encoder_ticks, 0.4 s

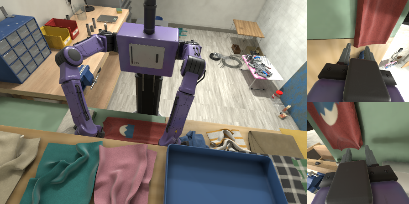R joints 107 19 34 72 -16 -82 -37, 515 -200 855, -36 0 -93, 93 -6 -36, 42. L joints 113 -3 9 72 16 -74 -62, 512 173 854, -36 0 -93, -93 6 36, 42. Torso joints 774. Base. Camera 913 98 1686, -65 -3 -76, -11 99 6
3260,2260,2434,2871,1863,1111,1622,42,3336,2014,2150,2864,2227,1204,1343,42,774,0,0,2048

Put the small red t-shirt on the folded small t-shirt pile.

3494,2292,2342,3210,1726,1381,1837,51,3485,1985,2193,3042,2138,1404,1185,51,774,0,0,2048
